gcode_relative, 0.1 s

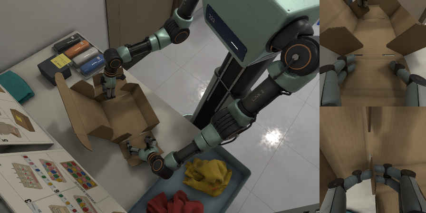R 485 -230 51, 25 13 -96, -4 99 12, 0, tips 0 -9 128, 12 7 131, -12 7 129. L 431 50 21, 5 -82 -57, -100 0 -9, 80, tips 0 49 146, 12 -48 146, -12 -48 147. Base. Camera 651 416 1080, -33 -40 -86, -88 45 12

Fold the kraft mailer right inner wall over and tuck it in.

T1 G91 G1 X-4.7 Y0.8 Z-3.4 A0.0 B0.0 C0.0 S0.4
T1 M100 (index) 0.0 -1.6 -1.7
T2 G91 G1 X0.0 Y0.0 Z0.0 A0.0 B0.0 C0.0 S78.0
